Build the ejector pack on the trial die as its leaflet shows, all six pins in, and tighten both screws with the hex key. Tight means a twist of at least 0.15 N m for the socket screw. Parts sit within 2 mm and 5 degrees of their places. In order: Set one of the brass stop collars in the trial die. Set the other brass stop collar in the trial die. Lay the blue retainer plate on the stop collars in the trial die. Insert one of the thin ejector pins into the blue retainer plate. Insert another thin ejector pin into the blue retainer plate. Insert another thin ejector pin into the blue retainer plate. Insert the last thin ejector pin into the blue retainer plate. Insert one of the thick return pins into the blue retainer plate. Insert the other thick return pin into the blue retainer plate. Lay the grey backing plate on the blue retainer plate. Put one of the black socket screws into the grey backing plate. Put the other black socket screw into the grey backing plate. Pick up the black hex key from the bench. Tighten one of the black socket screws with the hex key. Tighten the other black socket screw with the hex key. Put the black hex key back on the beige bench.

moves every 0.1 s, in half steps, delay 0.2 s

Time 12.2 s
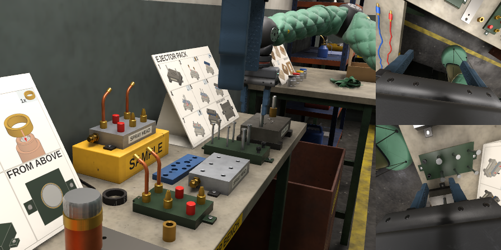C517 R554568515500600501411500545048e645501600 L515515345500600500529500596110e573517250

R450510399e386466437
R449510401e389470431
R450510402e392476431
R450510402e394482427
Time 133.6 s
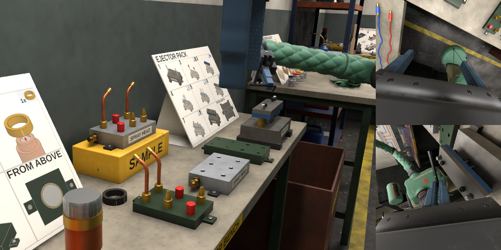C517 R575556561508547412491588546005e696550613 L515514346500600500529500596110e573517250

R502506489539496504500
R502506489536496505500
R502504489536498505500
R503504490538498506500
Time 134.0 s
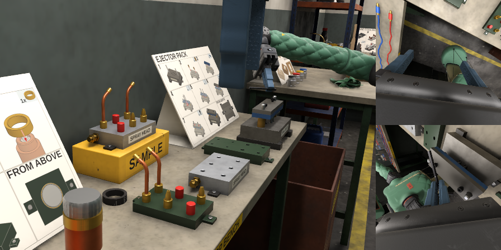C517 R575559559508570429487571569005e694548613 L515514346500600500529500596110e573517250

R502504492539498504500
R502504492539496504500
R502502492539496504500e478474501
R502502492538498506500
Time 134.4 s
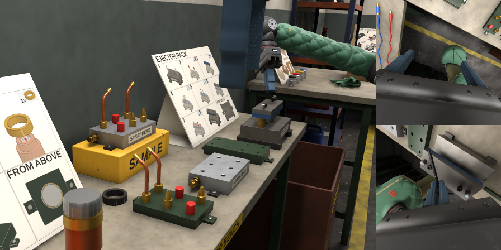C517 R575560558506587451483549585005e691546613 L515514346500600500529500596110e573517250

R501500491538498506500
R502502492539496504500
R501504494537496503500
R500518496532498505500
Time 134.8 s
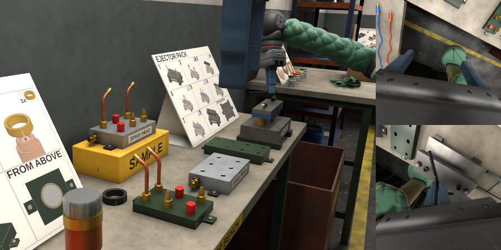C517 R575561556503597477479523595005e688541613 L515514346500600500529500596110e573517250

R500532496526498503500
R502536497515498502500
R503530499506500501512
R503516499
